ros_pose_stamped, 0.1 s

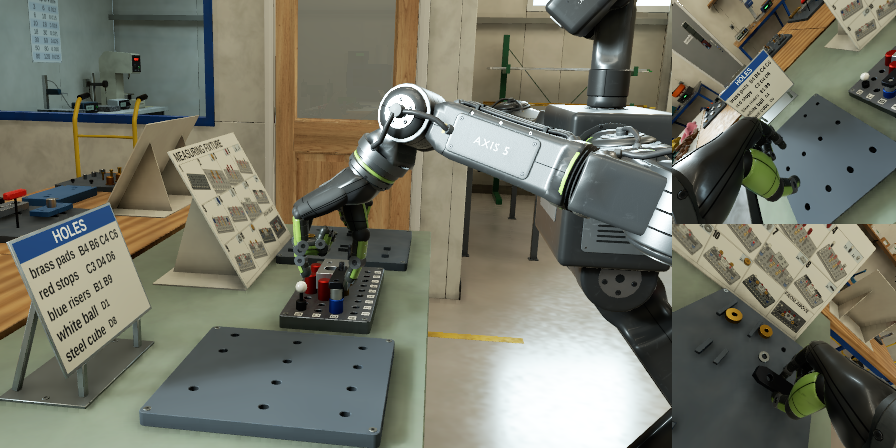R 490 -409 42, 0 0 -100, 100 0 0, 9, tips 15 28 124, 15 62 125, 6 44 66, -10 41 58, -21 41 53. L 423 384 157, 0 0 -100, -99 17 0, 28, tips 15 -17 124, 15 -77 125, 6 -43 75, -10 -40 66, -22 -39 60. Base. Camera 296 1172 399, 14 -96 -22, -99 -15 2
right_pose: {position: {x: 0.4899, y: -0.4090, z: 0.0421}, orientation: {x: 0.706, y: 0.708, z: 0.000, w: 0.000}}
right_gripper: {position: 0.0093}
right_thumb: {thumb_x: 0.0153, thumb_y: 0.0284, thumb_z: 0.1242}
right_index: {index_x: 0.0153, index_y: 0.0617, index_z: 0.1252}
right_middle: {middle_x: 0.0061, middle_y: 0.0437, middle_z: 0.0658}
right_ring: {ring_x: -0.0095, ring_y: 0.0406, ring_z: 0.0579}
right_little: {little_x: -0.0213, little_y: 0.0408, little_z: 0.0527}
left_pose: {position: {x: 0.4227, y: 0.3839, z: 0.1566}, orientation: {x: -0.644, y: 0.765, z: 0.001, w: 0.001}}
left_gripper: {position: 0.0282}
left_thumb: {thumb_x: 0.0151, thumb_y: -0.0170, thumb_z: 0.1244}
left_index: {index_x: 0.0154, index_y: -0.0769, index_z: 0.1252}
left_middle: {middle_x: 0.0062, middle_y: -0.0434, middle_z: 0.0745}
left_ring: {ring_x: -0.0096, ring_y: -0.0403, ring_z: 0.0657}
left_little: {little_x: -0.0216, little_y: -0.0393, little_z: 0.0595}
base: {forward: 0.0000, left: 0.0000, turn_left: 0.000}

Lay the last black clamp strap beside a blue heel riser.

right_pose: {position: {x: 0.4857, y: -0.3635, z: 0.0559}, orientation: {x: 0.705, y: 0.709, z: 0.000, w: 0.000}}
right_gripper: {position: 0.0000}
right_thumb: {thumb_x: 0.0172, thumb_y: 0.0477, thumb_z: 0.1183}
right_index: {index_x: 0.0183, index_y: 0.0431, index_z: 0.1184}
right_middle: {middle_x: 0.0061, middle_y: 0.0437, middle_z: 0.0641}
right_ring: {ring_x: -0.0100, ring_y: 0.0414, ring_z: 0.0567}
right_little: {little_x: -0.0212, little_y: 0.0413, little_z: 0.0516}
left_pose: {position: {x: 0.4226, y: 0.3843, z: 0.1564}, orientation: {x: -0.644, y: 0.765, z: 0.001, w: 0.001}}
left_thumb: {thumb_x: 0.0151, thumb_y: -0.0166, thumb_z: 0.1243}
left_index: {index_x: 0.0155, index_y: -0.0778, index_z: 0.1248}
left_middle: {middle_x: 0.0062, middle_y: -0.0434, middle_z: 0.0746}
left_ring: {ring_x: -0.0097, ring_y: -0.0402, ring_z: 0.0657}
left_little: {little_x: -0.0214, little_y: -0.0394, little_z: 0.0595}
base: {forward: 0.0000, left: -0.0001, turn_left: 0.000}
